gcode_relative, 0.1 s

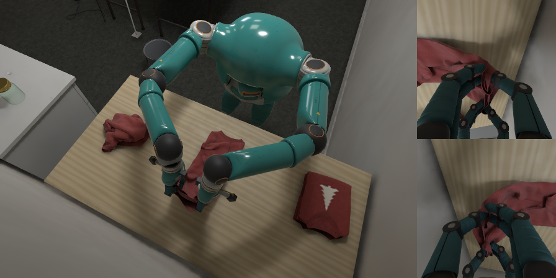R 670 -44 152, 18 7 -98, -98 1 -18, 0, tips 0 -6 144, 12 6 146, -12 7 146. L 669 59 155, 18 -8 -98, 98 0 18, 2, tips 0 10 144, 12 -9 146, -12 -9 146. Base. Camera 818 139 950, -41 -18 -90, -43 90 1

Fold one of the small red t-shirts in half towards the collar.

T1 G91 G1 X-8.8 Y-0.2 Z7.7 A0.0 B-0.3 C0.0 S0.0
T2 G91 G1 X-8.8 Y0.2 Z7.7 A0.0 B-0.2 C0.0 S0.0
